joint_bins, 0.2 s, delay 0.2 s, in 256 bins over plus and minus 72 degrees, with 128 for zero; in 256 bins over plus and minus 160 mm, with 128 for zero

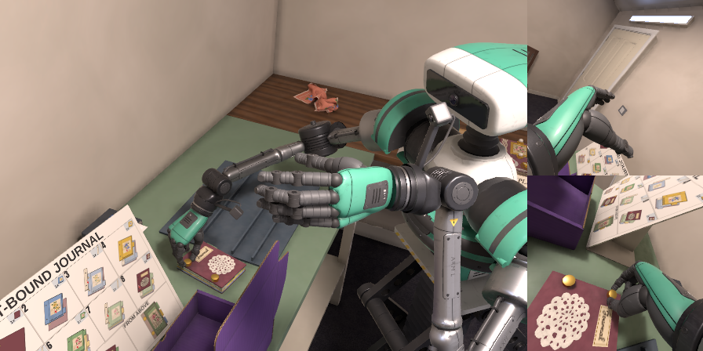R joints 41 51 -45 86 63 -51 -5, 566 -273 42, 0 -1 -100, 89 45 0, 5, tips 14 33 124, 15 62 125, 7 44 67, -10 40 59, -21 40 54. L joints 59 30 -7 131 24 -84 99, 499 179 610, 73 -67 -11, -68 -70 -22, 96, tips 15 12 123, 21 -106 124, 4 -106 125, -13 -107 122, -28 -104 102. Torso joints 292. Base. Camera 708 705 979, -27 -79 -56, -96 28 6

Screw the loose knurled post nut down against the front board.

127 119 130 129 103 107 166 0 128 128 128 128 128 128 128 128 127 128 128 128 128 129 127 128 128 128 128 128 128 128 255 128 128 128 128 128 128 128 128 128 128 128 128 128 128 128 128 128 128 128
